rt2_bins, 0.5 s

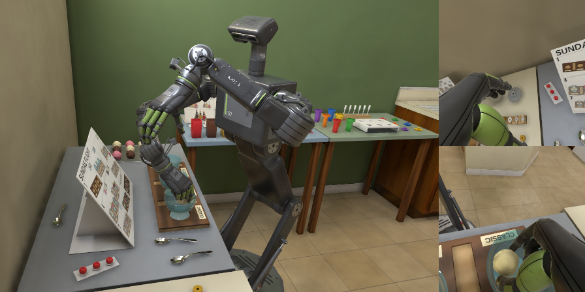R 368 27 79, -22 -19 -96, -41 91 -9, 27, tips 15 17 125, 15 74 125, 6 45 63, -10 43 56, -22 41 51. L 542 169 405, 0 0 -100, -100 0 0, 96, tips 15 12 123, 21 -106 124, 4 -106 125, -13 -107 122, -28 -104 102. Base. Camera 989 891 722, -62 -69 -38, -76 64 8

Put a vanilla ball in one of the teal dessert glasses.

0 128 128 131 128 128 128 173 128 128 128 128 129 128 128 128 129 128 127 130 128 128 128 128 128 128 128 128 128 0 128 128 128 128 128 128 128 128 128 128 128 128 128 128 128 128 128 128
